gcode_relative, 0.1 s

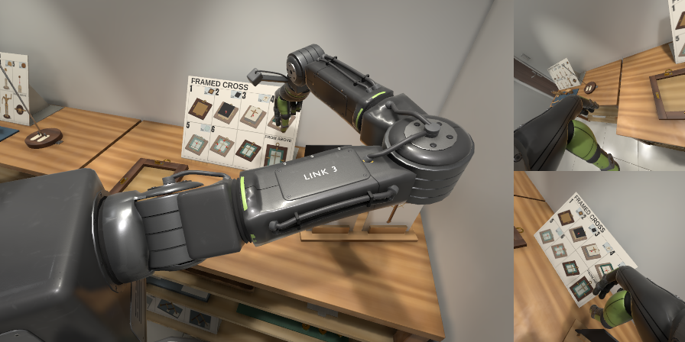R 386 -515 250, 0 0 -100, 98 -20 0, 17, tips 15 31 124, 23 63 125, 7 63 125, -10 40 65, -21 39 59. L 446 170 313, 0 0 -100, -100 0 0, 96, tips 15 12 123, 21 -106 124, 4 -106 125, -13 -107 122, -28 -104 102. Base. Camera -202 -248 630, 72 -24 -65, -31 -95 0

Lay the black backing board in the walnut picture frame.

T1 G91 G1 X-7.7 Y-14.9 Z-1.9 A-0.4 B0.3 C-0.7 S21.9
